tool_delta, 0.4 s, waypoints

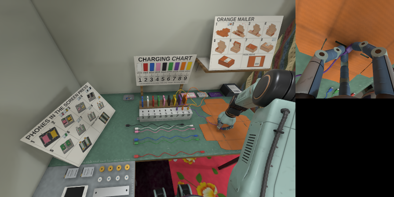R 516 674 386, 5 100 -1, 7 -1 -100, 13, tips 0 -8 148, 22 13 147, -8 4 148. Base. Camera 695, 0 71 71, 100 0 0

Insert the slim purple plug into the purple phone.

R501501484500500500487t500510495i490494495m513493492 B500500500
